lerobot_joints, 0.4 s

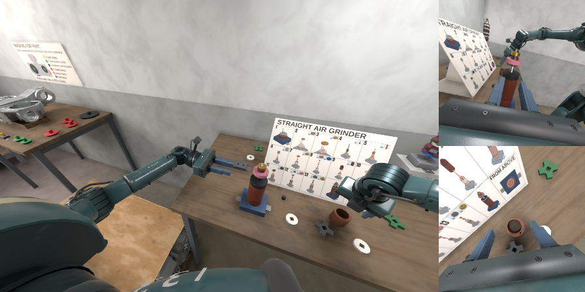R joints 87 54 -104 105 -120 73 90, 509 -297 103, 33 -20 -92, -52 -85 0, 75. L joints 34 40 -40 79 -39 70 -93, 479 118 167, -2 -100 -1, -100 2 0, 30. Torso joints 466. Base. Camera 111 28 558, 75 26 -61, 33 -95 0
{"right_j1.pos": 87.3, "right_j2.pos": 54.4, "right_j3.pos": -104.3, "right_j4.pos": 105.1, "right_j5.pos": -119.8, "right_j6.pos": 72.8, "right_j7.pos": 90.0, "right_grip.pos": 68, "left_j1.pos": 33.8, "left_j2.pos": 40.1, "left_j3.pos": -40.3, "left_j4.pos": 78.7, "left_j5.pos": -39.1, "left_j6.pos": 70.2, "left_j7.pos": -92.8, "left_grip.pos": 28, "t1.pos": 466.2, "forward.pos": 0.0, "left.pos": 0.0, "turn_left.pos": 0.0}

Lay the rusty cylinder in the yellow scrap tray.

{"right_j1.pos": 85.1, "right_j2.pos": 54.6, "right_j3.pos": -105.1, "right_j4.pos": 104.0, "right_j5.pos": -122.5, "right_j6.pos": 70.5, "right_j7.pos": 90.5, "right_grip.pos": 68, "left_j1.pos": 33.8, "left_j2.pos": 40.1, "left_j3.pos": -40.4, "left_j4.pos": 78.6, "left_j5.pos": -39.1, "left_j6.pos": 70.2, "left_j7.pos": -92.8, "left_grip.pos": 28, "t1.pos": 466.2, "forward.pos": 0.0, "left.pos": 0.0, "turn_left.pos": 0.0}
